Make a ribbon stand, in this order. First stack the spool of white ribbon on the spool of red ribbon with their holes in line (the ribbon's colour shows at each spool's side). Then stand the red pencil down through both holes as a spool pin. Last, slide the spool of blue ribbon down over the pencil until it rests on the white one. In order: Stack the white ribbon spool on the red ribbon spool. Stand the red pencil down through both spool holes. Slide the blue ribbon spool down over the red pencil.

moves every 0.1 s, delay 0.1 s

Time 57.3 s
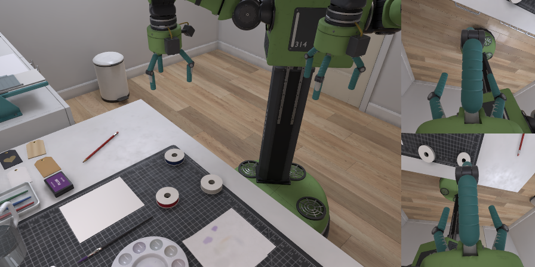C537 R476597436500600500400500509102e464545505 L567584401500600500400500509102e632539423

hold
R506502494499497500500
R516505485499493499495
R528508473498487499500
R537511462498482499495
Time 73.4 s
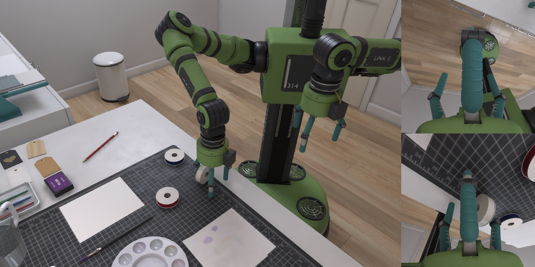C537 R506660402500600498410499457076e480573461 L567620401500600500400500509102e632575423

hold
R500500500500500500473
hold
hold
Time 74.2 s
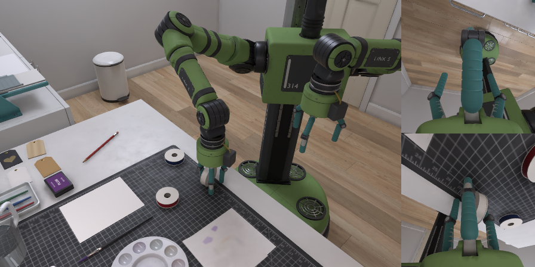C537 R506660402500600498410499457049e480573461 L567621401500600500400500509102e632576423

hold
hold
R499493501
R499486502
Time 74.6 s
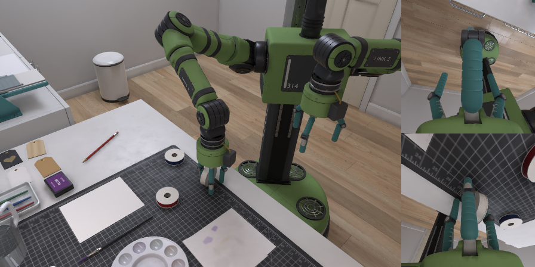C537 R506660402500600498410499457049e480573461 L567621401500600500400500509102e632576423

R500477504
R501474505
R502477504
R503483501
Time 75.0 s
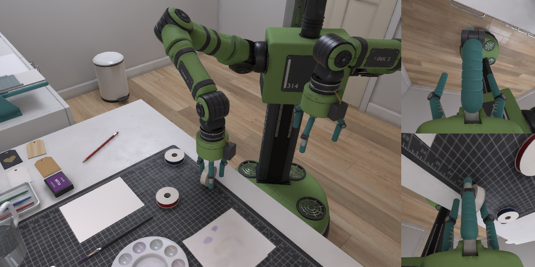C537 R506655403500600498410499457049e480571464 L567621401500600500400500509102e632576423

R507491497
R510496493
R513499491
R513500490e507502489
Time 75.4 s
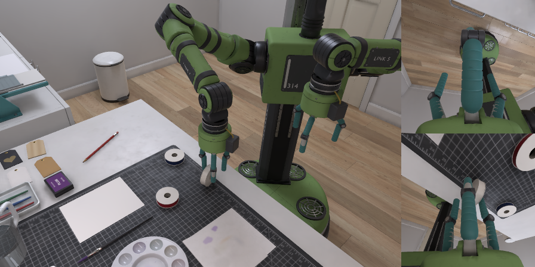C537 R508649403500600498410499457049e481569464 L567621401500600500400500509102e632576423

R511499492e503504492
R507498495500500500538e500506495
R504496497
R501496499
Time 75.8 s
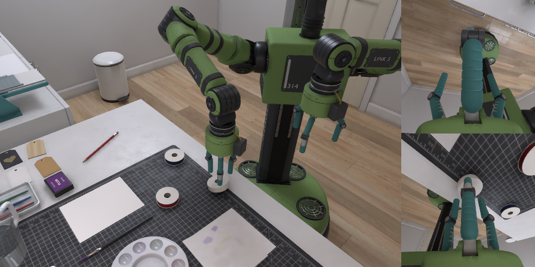C537 R512649400500600498410499457049e483570461 L567621401500600500400500509102e632576423

hold
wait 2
R500500500
hold
hold
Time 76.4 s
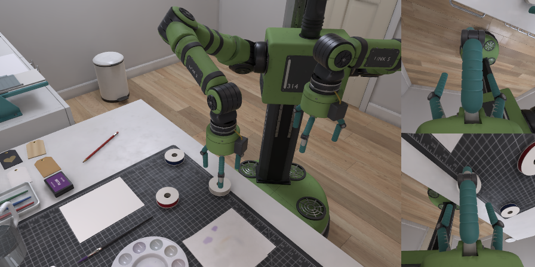C537 R512648400500600498410499457087e483570461 L567621401500600500400500509102e632576423

R500509501
R499519502
R498527502
R498528501
R499523500
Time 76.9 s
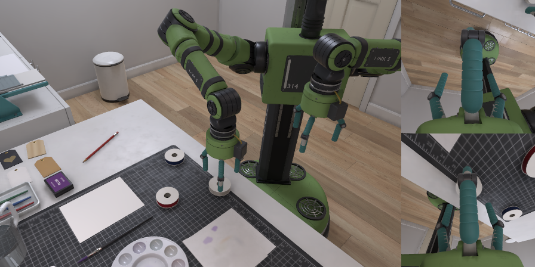C537 R512653400500600498410499457087e482572460 L567621401500600500400500509102e632576423

R500517500
R501510500
hold
R500502500
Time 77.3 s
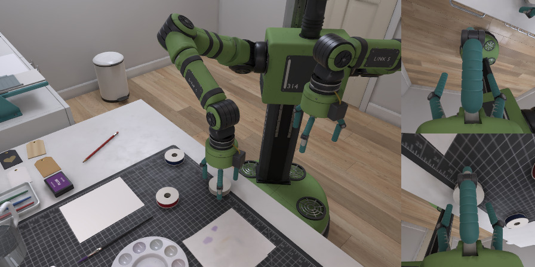C537 R512660400500600498410499457087e482574458 L567621401500600500400500509102e632576423

hold
R500500500499500500488
R500500500
hold
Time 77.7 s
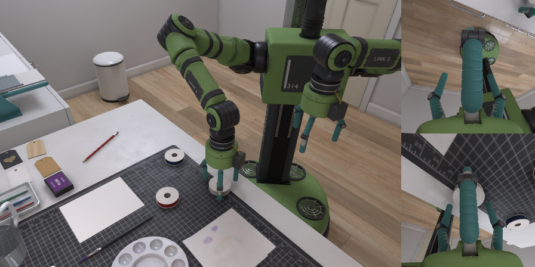C537 R512660400500600498410499457087e482574458 L567621401500600500400500509102e632576423

hold
hold
R500500500500500500474
hold
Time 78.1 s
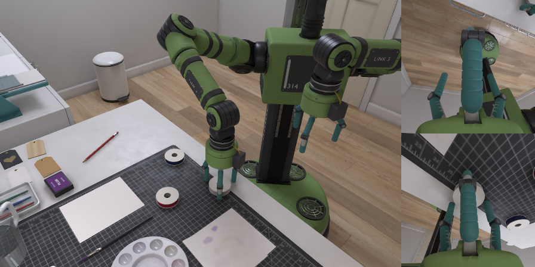C537 R512660400500600497410499457072e482574458 L567621401500600500400500509102e632576423

hold
hold
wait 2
R497489500
R492478498500499499500
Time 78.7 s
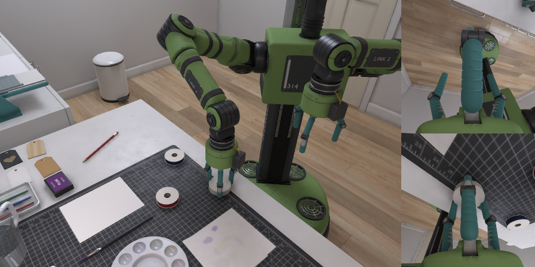C537 R512660400500600497410499457057e482574458 L567621401500600500400500509102e632576423

R478470494500497499500
R463471490500494499500
R449477486499493499500
R442484484499492499500
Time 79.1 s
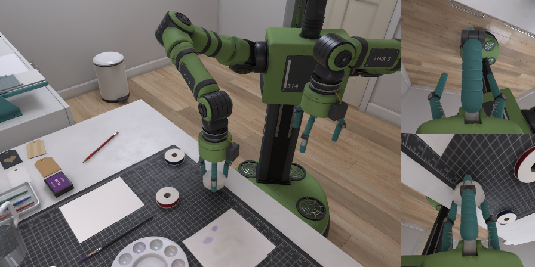C537 R505652399501600497411499454057e480573462 L567621401500600500400500509102e632576423

R440490484500491500500
R443494484500490501500
R452497486500491502500
R464500490500493502500
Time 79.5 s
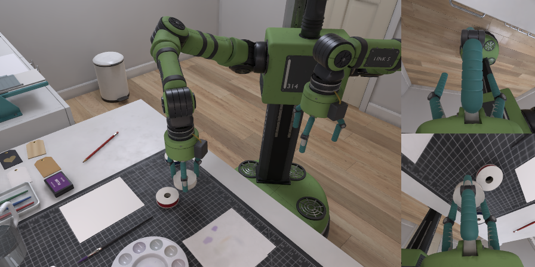C537 R488647394503600497416501446057e476578463 L567621401500600500400500509102e632576423

R479502494
R491501497
hold
R500500499500500501500
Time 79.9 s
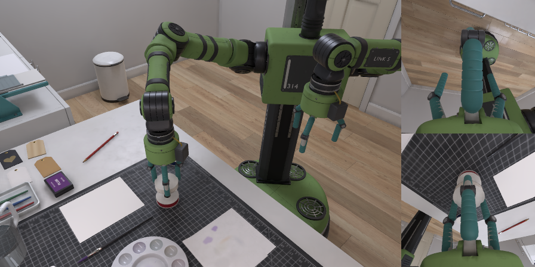C537 R476647390502600497420500440057e477580461 L567621401500600500400500509102e632576423

hold
hold
R500500500
hold
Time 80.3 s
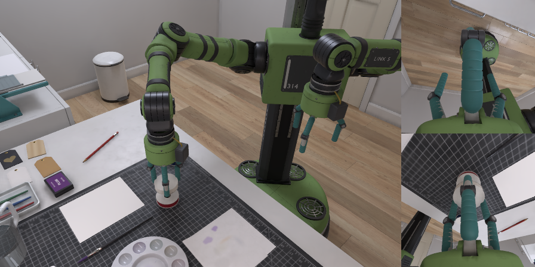C537 R476647390501600497420499440057e477580461 L567621401500600500400500509102e632576423

hold
R500512500
R500523500
R500528501
R500522500
R500512500
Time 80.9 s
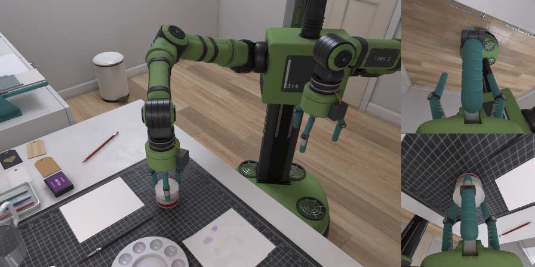C537 R476653390501600497420499440057e476582460 L567621401500600500400500509102e632576423

hold
hold
hold
R500500500500500500520
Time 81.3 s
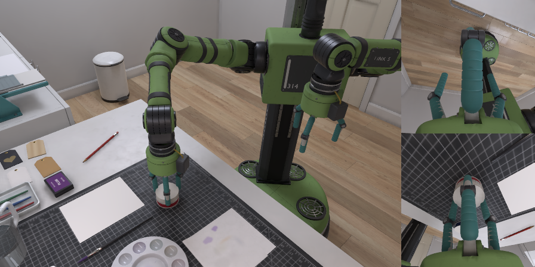C537 R476656390501600497420499440057e476583460 L567621401500600500400500509102e632576423

hold
hold
hold
hold
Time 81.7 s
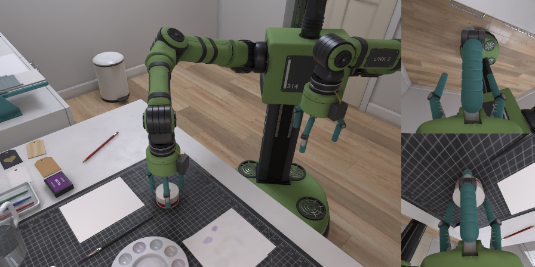C537 R476656390501600497420499440077e476583460 L567621401500600500400500509102e632576423

hold
R497489502500499500500
R491480505500496500500
R477476514500490500500
R463481524500485500500
R452489532500481499500
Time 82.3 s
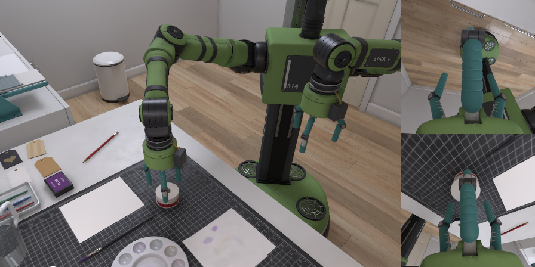C537 R473651392501600497423499436077e475582462 L567621401500600500400500509102e632576423

R448495535500479499492
R448499536501478500500
R449500536501478501488
R450500537501478501500
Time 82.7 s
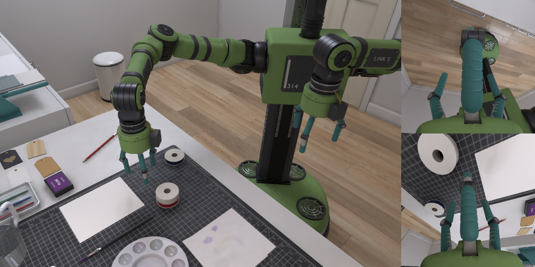C537 R456648403502600497440499420069e468585473 L567621401500600500400500509102e632576423

R451501538501478501492
R451501538501478501500
R452501538501478501491
R452500539501478501500
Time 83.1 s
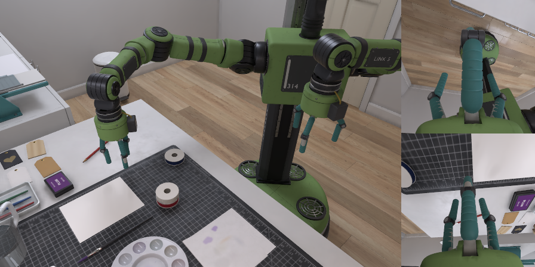C537 R438648416502600498464499407053e464590481 L567621401500600500400500509102e632576423

R453500540501478501493
R454500541501478502500
R457501540502479502500
R466504533502483502500
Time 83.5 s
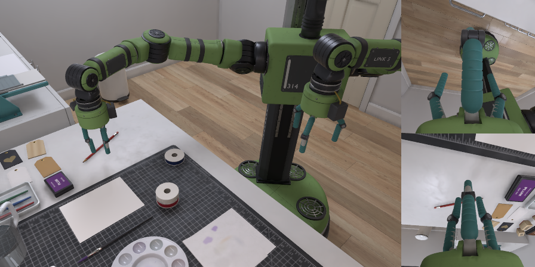C537 R422648430502600499489500401038e462593486 L567621401500600500400500509102e632576423

R476507523501488501500
R487507512501493501500
R494504505
hold
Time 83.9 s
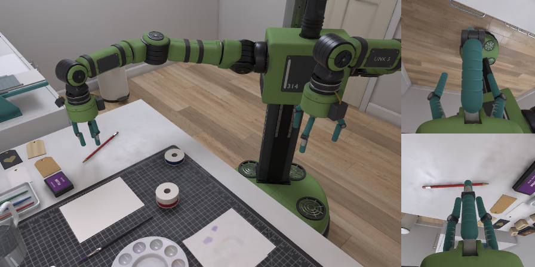C537 R412650439501600501506501400038e461595488 L567621401500600500400500509102e632576423

hold
R500500500
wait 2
R500510500500500500493
R499520500500500500492
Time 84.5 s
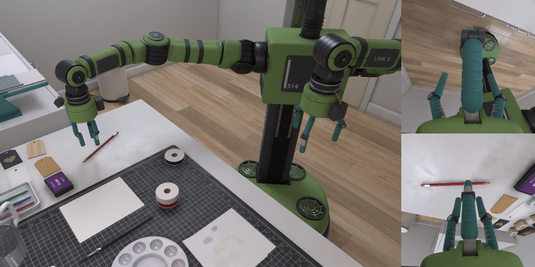C537 R411650439500600501507501400038e461596488 L567621401500600500400500509102e632576423

R499527500
R499526499
R500520499
R500514500
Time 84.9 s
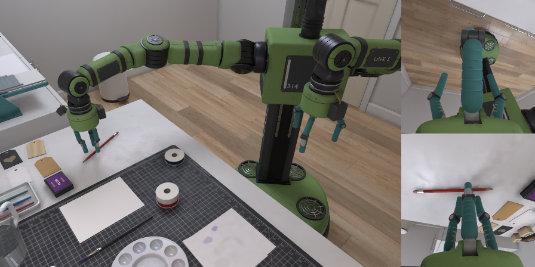C537 R411659439500600502507502400030e461598487 L566621401500600500400500509102e632576423

R500507500
R500504500
hold
hold
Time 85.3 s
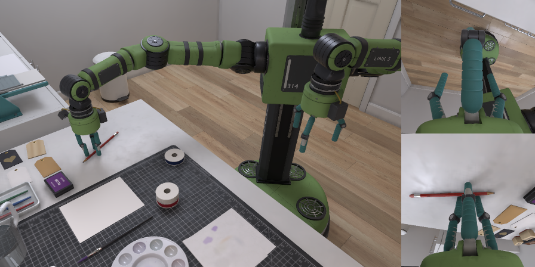C537 R411661439500600501507501400030e461599487 L567620401500600500400500509102e632576423

hold
R500502500500500500494
hold
hold
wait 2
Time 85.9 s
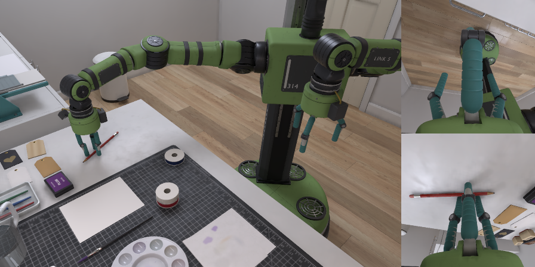C537 R411661439500600501507501400030e461599488 L567621401500600500400500509102e632576423

hold
R499502500500500500484
hold
hold
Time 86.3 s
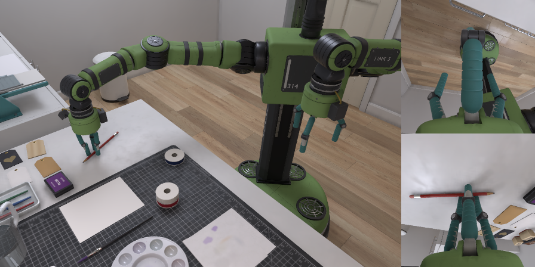C537 R411661439500600501507501400021e461599488 L567621401500600500400500509102e632576423

hold
hold
R499501500500500500495
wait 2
R501489498499501501500
R504476494497502503500
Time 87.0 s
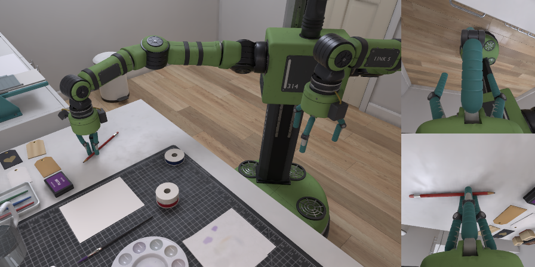C537 R411661439500600501507501400012e461599488 L567621401500600500400500509102e632576423

R512461485493503506500
R519454477489505510500
R525455470485506512500
R527459467483507514500
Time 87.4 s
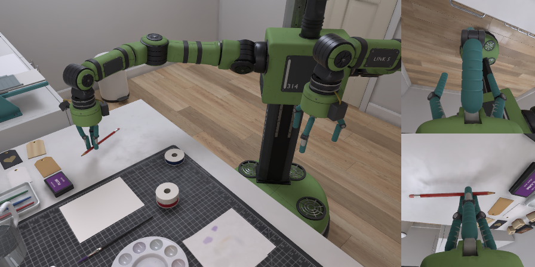C537 R413653436495600496505496400012e460599494 L567621401500600500400500509102e632576423

R528465467483507514500
R529468468482506515500
R531471469482505514500
R532474469482505514500
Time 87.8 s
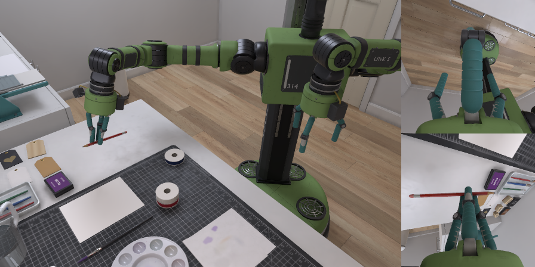C537 R424637424475594476499475403012e459606501 L567621401500600500400500509102e632576423

R532477470482504514500
R533479471482504515500
R534481472482503515500
R534482473482503515500
